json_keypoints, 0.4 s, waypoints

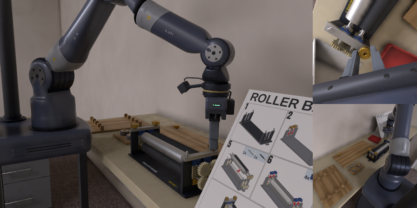R 366 -452 119, -1 1 -100, 62 78 0, 25. Base. Camera -94 -979 337, 48 86 -17, 87 -49 0
{"arm": {"points": [367.5, -452.4, 239.3, 352.3, -469.3, 119.3, 380.6, -433.9, 119.3]}, "base": [0.0, 0.0, 0.000]}

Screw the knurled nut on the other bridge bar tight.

{"arm": {"points": [368.2, -451.6, 237.1, 362.6, -481.2, 117.1, 371.0, -421.4, 117.1]}}
